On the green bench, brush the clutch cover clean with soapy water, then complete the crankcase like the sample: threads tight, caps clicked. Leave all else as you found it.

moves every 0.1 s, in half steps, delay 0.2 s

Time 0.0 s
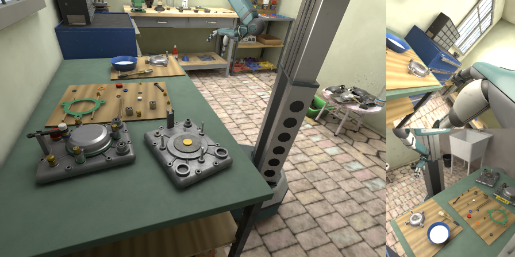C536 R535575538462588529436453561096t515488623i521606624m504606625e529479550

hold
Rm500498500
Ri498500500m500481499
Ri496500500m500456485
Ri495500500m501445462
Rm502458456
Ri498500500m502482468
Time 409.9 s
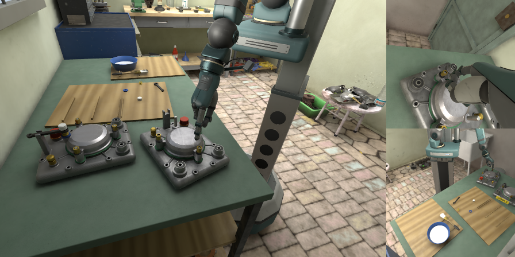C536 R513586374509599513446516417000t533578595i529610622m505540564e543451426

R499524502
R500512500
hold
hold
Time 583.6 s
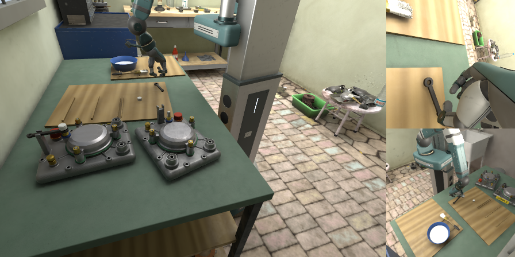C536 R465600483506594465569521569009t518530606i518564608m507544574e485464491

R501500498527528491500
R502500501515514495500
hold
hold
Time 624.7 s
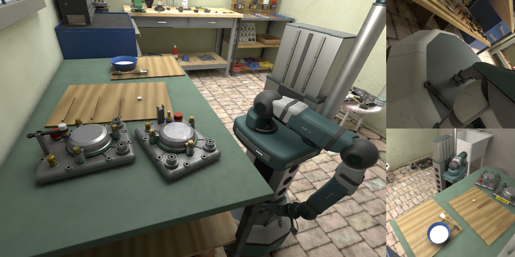C536 R613748397505599510424497565096t515486622i521602625m504604625e639608371

Ri500495500m500494500
Rt500506501i500495500m500494500
Ri500495500m500495500
Ri500495500m500495500
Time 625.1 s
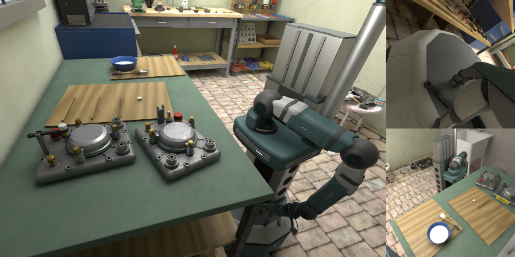C536 R613748397505599510424497565090t515491624i521595625m504596625e639608371

Rt500503500i500495500m500495500
Rt500504500i500495500m500495500
Rt500505500i500495500m500495500
Rt500505500i500495500m500495500
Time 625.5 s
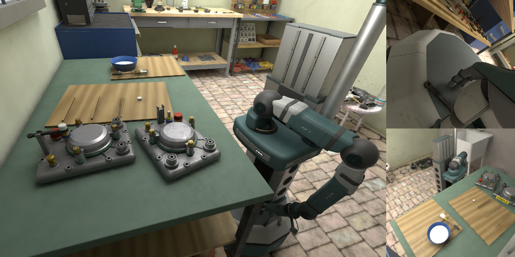C536 R613748397505599510424497565080t515495624i521589625m504590625e639608371

Rt501506500i500495500m500495500
Rt501506500i500495500m500495500
Rt501506500i500495500m500495500
Rt500507500i500495500m500495500
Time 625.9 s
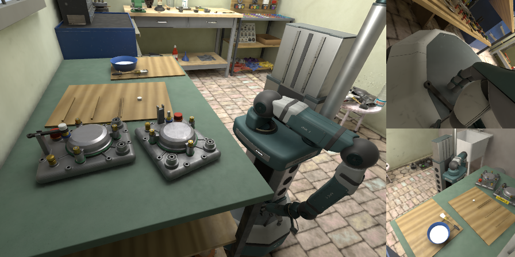C536 R613748397505599510424498565070t515498624i521583625m505584625e639608371

Rt500507500i500495500m500495500
Rt500508500i500495500m500495500
Rt500508500i500495500m499495500
Rt501508501i500495500m499495500
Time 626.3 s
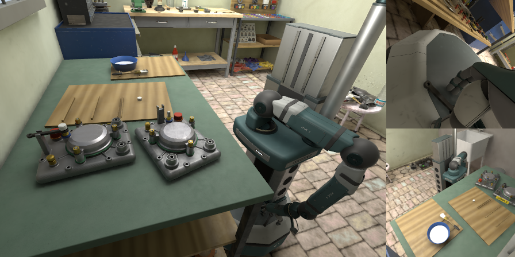C536 R613748397505599510424498565060t515503624i521577625m505578625e639608371

Rt501508501i500495500m500495500
Ri500495500m500495500
Ri500495500m500495500
Rt501506500i500495500m500495500
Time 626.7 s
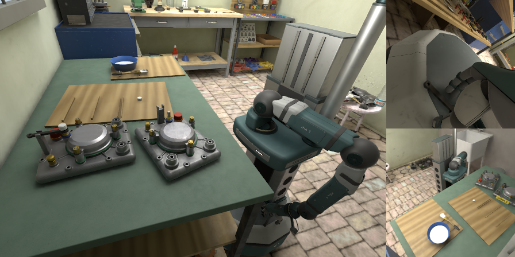C536 R613748397505599510424498565048t514508624i521571625m504572625e639608371

Rt501506500i500495500m500495500
Rt501506500i500495500m500495500
Rt501507500i500495500m500495500
Rt501508500i500494500m500495500
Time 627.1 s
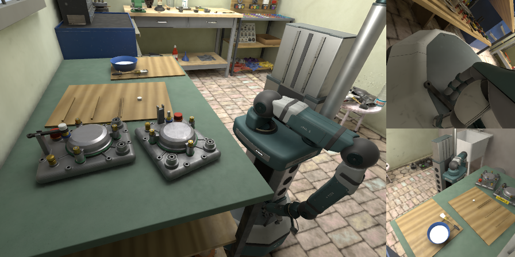C536 R613748397506599510424498565040t514510625i521566626m504565625e639608371

Rt501508500i500494500m500495500
Rt501508500i500494500m500495500
Rt500508499i500493499m500495500
Rt500508500i500492499m500495500
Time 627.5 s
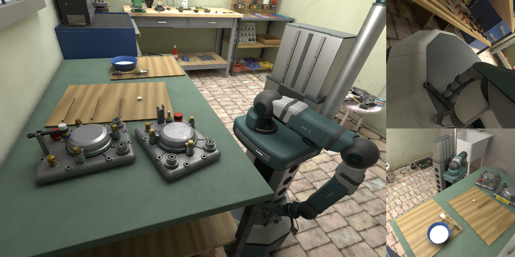C536 R613747397505599510424498565030t515515625i521560626m504559625e639608371

Rt500508500i500493499m500495500
Rt500507500m500496500
Rt501508500i501500500m500497500
Rt501509500i500501500
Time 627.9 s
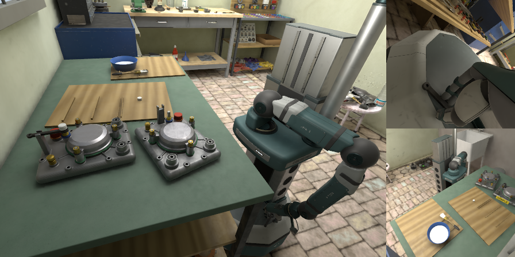C536 R613747397505599510424497565016t515522625i521553626m504553625e639608371

Rt501510499i500501500
Rt501511499
Rt501510499
Rt501507498i500497499m500498499
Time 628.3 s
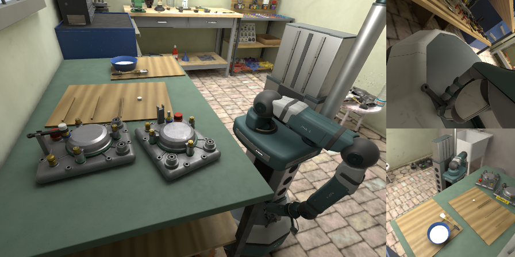C536 R614747397505599510424498565010t514527625i521553625m504551625e639607371

Rt501509497i500495498m500497498
Rt501510497i500494498m500495498
hold
Ri499496499
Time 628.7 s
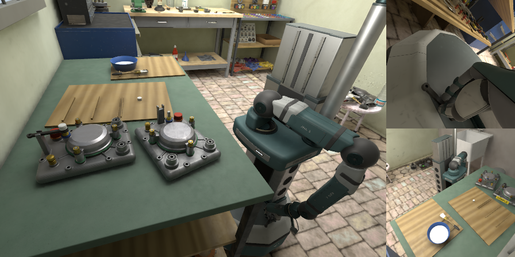C536 R614748397505599510424498565005t515531624i521551625m504550625e639608371

Rm501497499
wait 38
R499500502
R500494500
R500488500
R499484502
